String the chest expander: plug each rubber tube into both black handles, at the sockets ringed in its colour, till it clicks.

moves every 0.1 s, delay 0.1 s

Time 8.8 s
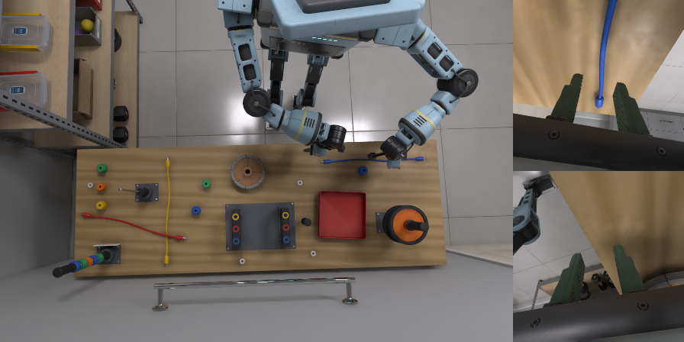C584 R555844311466594502490499400036e503781337 L651845299542590495510501599038e678777357

B531523550
B522516536
B510507517
hold
R498499502
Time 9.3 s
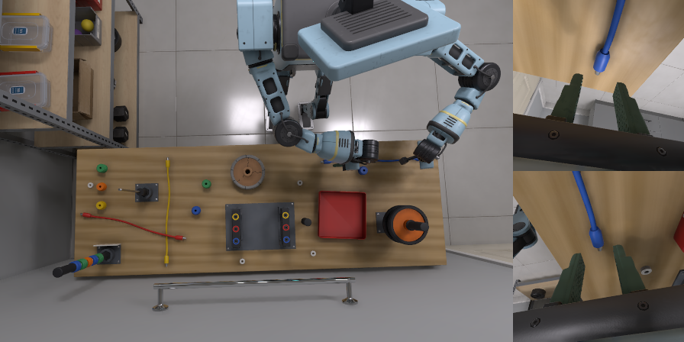C584 R582845297466594497507500400036e525781315 L678845300542591502494500600038e695777363

L499499501
hold
hold
hold
hold
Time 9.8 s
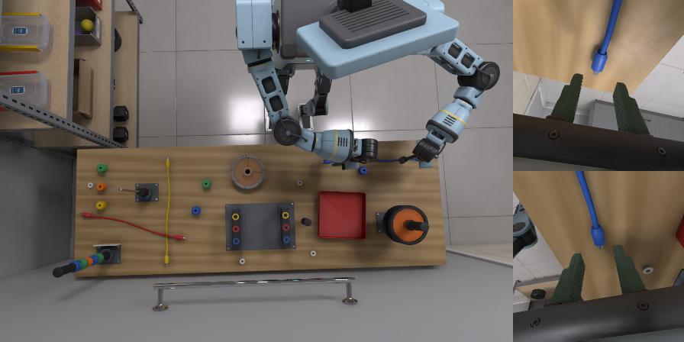C584 R581844298466594497506499400036e525781316 L677845301542591502494501600038e694777363

R498508500 L500506499
R496518499500501500500 L500514498500501500500
R494526498 L501522499
R494528498501501500500 L502525500500501500500
R495525499 L503523500
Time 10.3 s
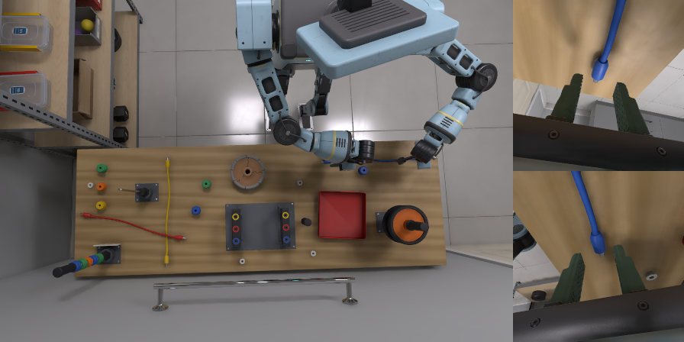C584 R579853297466594498505499400036e524785318 L677852301542591502495500600038e693780363

R497519500 L504517500500501500500
R498512500 L503511500
R499506500 L501506500
hold
hold
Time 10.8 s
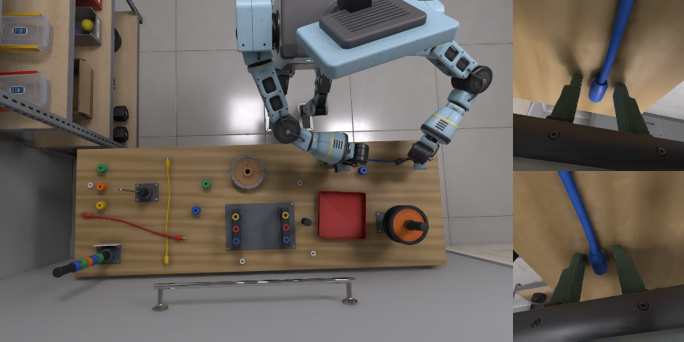C584 R577860297466594498505500400036e525787319 L679859300542591501496500600038e692782363

R500501500500500500464 L500501500500500500462
hold
hold
hold
hold
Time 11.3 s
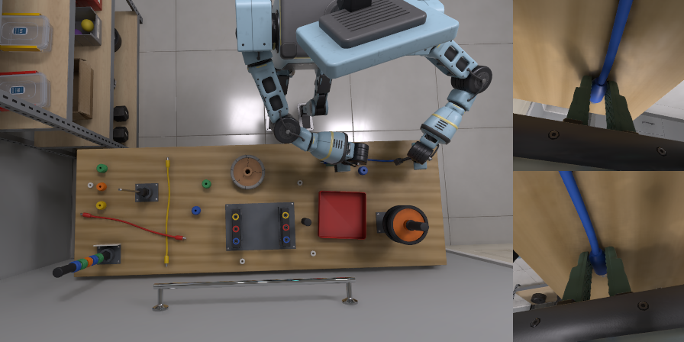C584 R577860297466594498505500400018e525788319 L678859301542591502496500600017e691782363

hold
R500497500 L500497499
R500493499 L499493499
R499485498502501497500 L496485498499500502500
R497480497504501493500 L492480496499499506500
R492477493509502487500 L485476492498498511500
